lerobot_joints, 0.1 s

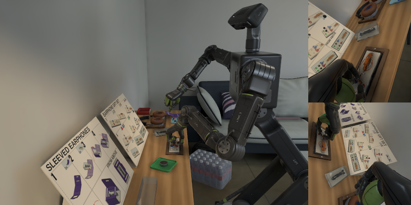R joints -59 113 26 123 13 -13 57, 443 -245 138, 34 -1 -94, 59 78 20, 0, tips 21 44 80, 17 47 124, 6 44 75, -10 41 66, -22 39 60. L joints 20 20 -49 114 17 -80 23, 388 27 20, -7 5 -100, -85 53 8, 4, tips 18 -34 107, 18 -61 108, 7 -44 75, -10 -40 66, -22 -39 59. Torso joints 424. Base. Camera 310 1217 567, 15 -96 -25, -99 -15 -3
{"right_j1.pos": -58.6, "right_j2.pos": 113.3, "right_j3.pos": 26.3, "right_j4.pos": 122.6, "right_j5.pos": 13.1, "right_j6.pos": -12.8, "right_j7.pos": 56.8, "right_grip.pos": 0, "right_thumb_x.pos": 21.1, "right_thumb_y.pos": 44.0, "right_thumb_z.pos": 80.3, "right_index_x.pos": 17.3, "right_index_y.pos": 46.9, "right_index_z.pos": 124.2, "right_middle_x.pos": 6.2, "right_middle_y.pos": 43.6, "right_middle_z.pos": 74.5, "right_ring_x.pos": -10.0, "right_ring_y.pos": 40.6, "right_ring_z.pos": 65.9, "right_little_x.pos": -22.3, "right_little_y.pos": 38.7, "right_little_z.pos": 60.0, "left_j1.pos": 19.6, "left_j2.pos": 20.4, "left_j3.pos": -48.6, "left_j4.pos": 113.8, "left_j5.pos": 16.6, "left_j6.pos": -79.8, "left_j7.pos": 23.2, "left_grip.pos": 4, "left_thumb_x.pos": 17.8, "left_thumb_y.pos": -33.6, "left_thumb_z.pos": 106.6, "left_index_x.pos": 18.1, "left_index_y.pos": -60.7, "left_index_z.pos": 108.2, "left_middle_x.pos": 6.7, "left_middle_y.pos": -43.8, "left_middle_z.pos": 74.7, "left_ring_x.pos": -9.6, "left_ring_y.pos": -39.8, "left_ring_z.pos": 65.6, "left_little_x.pos": -21.6, "left_little_y.pos": -39.4, "left_little_z.pos": 59.4, "t1.pos": 423.8, "forward.pos": 0.0, "left.pos": 0.0, "turn_left.pos": 0.0}

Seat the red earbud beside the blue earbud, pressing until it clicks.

{"right_j1.pos": -58.6, "right_j2.pos": 113.3, "right_j3.pos": 26.3, "right_j4.pos": 122.6, "right_j5.pos": 13.1, "right_j6.pos": -12.8, "right_j7.pos": 56.8, "right_grip.pos": 0, "right_thumb_x.pos": 21.3, "right_thumb_y.pos": 44.1, "right_thumb_z.pos": 80.4, "right_index_x.pos": 17.1, "right_index_y.pos": 49.0, "right_index_z.pos": 124.9, "right_middle_x.pos": 6.2, "right_middle_y.pos": 43.4, "right_middle_z.pos": 74.7, "right_ring_x.pos": -10.0, "right_ring_y.pos": 40.0, "right_ring_z.pos": 66.1, "right_little_x.pos": -22.1, "right_little_y.pos": 38.9, "right_little_z.pos": 59.9, "left_j1.pos": 21.0, "left_j2.pos": 20.1, "left_j3.pos": -47.9, "left_j4.pos": 112.1, "left_j5.pos": 18.0, "left_j6.pos": -79.4, "left_j7.pos": 22.3, "left_grip.pos": 4, "left_thumb_x.pos": 17.8, "left_thumb_y.pos": -32.8, "left_thumb_z.pos": 106.6, "left_index_x.pos": 17.9, "left_index_y.pos": -61.1, "left_index_z.pos": 108.4, "left_middle_x.pos": 6.6, "left_middle_y.pos": -43.8, "left_middle_z.pos": 74.8, "left_ring_x.pos": -9.6, "left_ring_y.pos": -39.7, "left_ring_z.pos": 65.6, "left_little_x.pos": -21.5, "left_little_y.pos": -39.4, "left_little_z.pos": 59.5, "t1.pos": 423.8, "forward.pos": 0.1, "left.pos": 0.0, "turn_left.pos": 0.0}
